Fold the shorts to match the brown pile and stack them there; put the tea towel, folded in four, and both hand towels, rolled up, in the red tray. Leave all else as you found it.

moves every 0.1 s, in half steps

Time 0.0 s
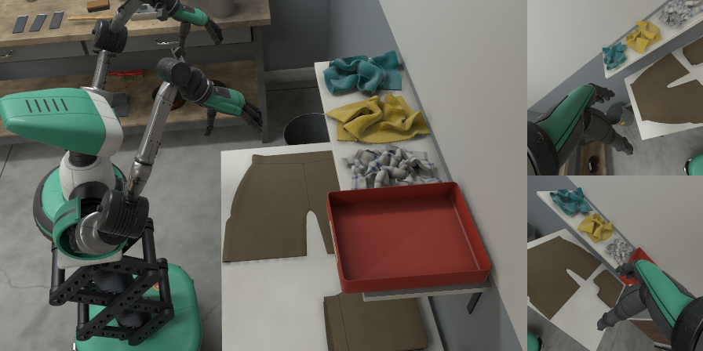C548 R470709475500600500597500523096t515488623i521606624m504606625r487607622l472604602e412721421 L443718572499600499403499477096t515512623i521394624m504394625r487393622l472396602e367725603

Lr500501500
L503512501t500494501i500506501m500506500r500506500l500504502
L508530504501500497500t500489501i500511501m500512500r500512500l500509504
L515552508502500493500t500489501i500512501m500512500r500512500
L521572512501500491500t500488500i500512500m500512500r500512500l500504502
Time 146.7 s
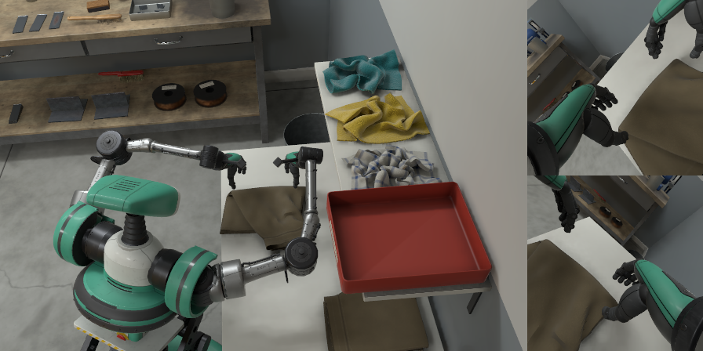C548 R507841550491599494474503597060t515509624i521584625m504585625r488585621l473587609e510815450 L459841550509599493463497407060t515491624i521415625m504415625r487415622l473413609e362795549

R506520500495500497500 L507520502494502502500
R509534501491500499500 L510534503491502503500
R511540501489500498500 L514542504489502504500
R513544500489500498500 L516546503489504506500
R515542499489500498500 L514544504491504505500
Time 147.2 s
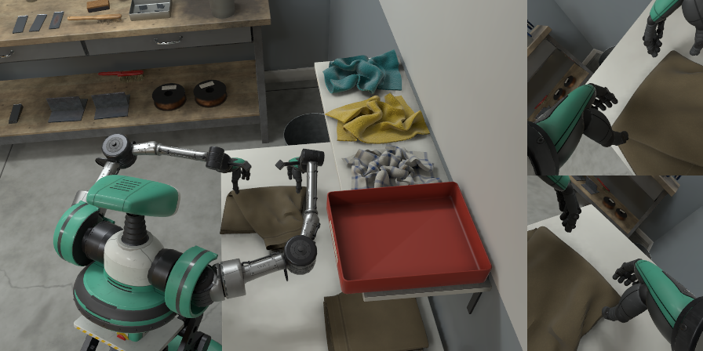C548 R509850550493599486475511596060t515509624i521584625m504585625r488585621l473587609e510817453 L462850551505599485462488408060t515491624i521415625m504415625r487415622l473413609e366800549

R513536500490500497500 L511534502492502503500
R506526500493500498500 L508524504492502503500
R504512499 L504512501
hold
hold
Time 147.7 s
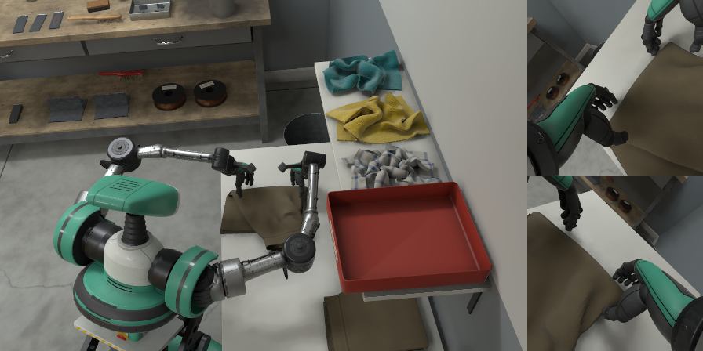C548 R511856549494598481475517595060t515509624i521584625m504585625r488585621l473587609e509818455 L464855551502598480460482410060t515491624i521415625m504415625r487415622l473413609e368804549

hold
L498500501
hold
R498500501 L500502500
R498504501 L499504498
R498510501 L499510498502500499500e502498499
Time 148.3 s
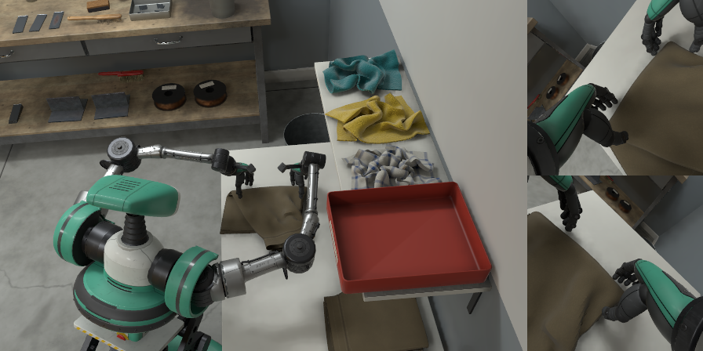C548 R511856550494598481475517595060t515509624i521584625m504585625r488585621l473587609e509819455 L464856551502598480460483410060t515491624i521415625m504415625r487415622l473413609e368804549

R496516501502502499500 L502514499e502500499
R496518501 L502516499501500497500e498500501
R496518501503500501500 L500518500e501506502
R496518501 L500518500504498499500
R496518501503500501500 L502518499
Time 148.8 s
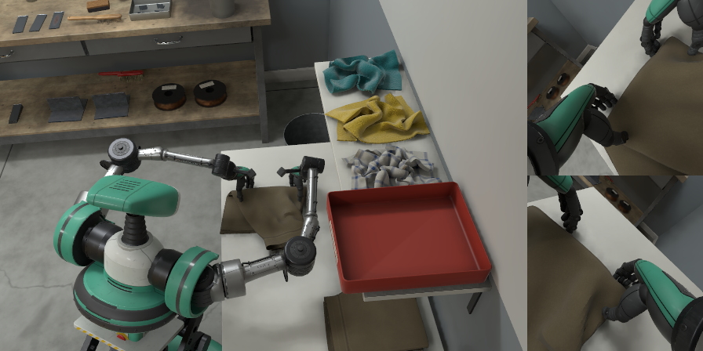C548 R510861550493598483475515596060t515509624i521584625m504585625r488585621l473587609e509821454 L464861551504598482461485409060t515491624i521415625m504415625r487415622l473413609e368805550

R498516501 L501514497502500499500
R497512499502500499500 L500512500
R497512499 L500510500502500499500
Rm500501501
R499510498498500501500
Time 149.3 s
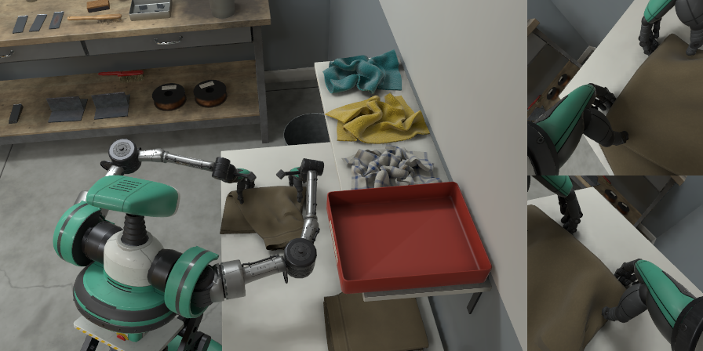C548 R510862551493599485475513596060t515509624i521584625m504583624r488585621l473587609e509822453 L464863551504599484461487409060t515491624i521415625m504416625r487415622l473413609e368806550

R499510498m500502502 L500502500
Lm500500501
Rt500505500i500494500m500496501r500495500l500495500 Lt500495500i500505500m500505501r500505500l500506500
R499508498 L500504500498500501500
R499508498494500500500t500505500m500496501r500495500l500495500e497492505 L500506500496500501500t500495500i500505500m500505500r500505500
Rt500505500i500495501m500496501r500495500l500495500 L500506500t500496500i500505500m500505500r500505500l500505500
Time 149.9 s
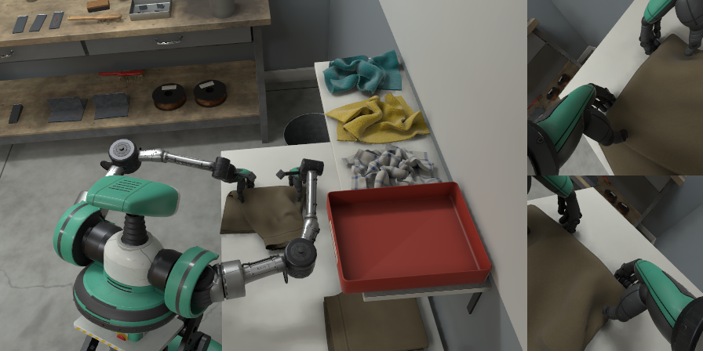C548 R510862551494599485476513596053t515512624i521579625m504580625r488580621l473582609e509821453 L464863551504598483461486409052t515487624i521420625m504419625r487420622l473419609e368806550

R501508497494500500500m500496501r500495500l500495500 L500506500496502501500t500496500i500505500m500505500r500505500l500505500
R501508497494500500500t500504500i500495500m500496500r500495500l500495500 L500506500494502502500t500496500i500505500m500505500r500505500l500505500
R500508500492498501500t500504500i500494500m500496501r500495500l500495500 L500506500492500503500t500496500i500505500m500504501r500505500l500505500
R500508500491498499500t500505500i500494500m500496501r500495500l500495500 L500506500495500504500t500496500i500505500m500504501r500505500l500505500
R500508500493500498500t500505500i500494500m500496501r500495500l500495500 L500506500495500504500t500495500i500506500m500504501r500505500l500505500
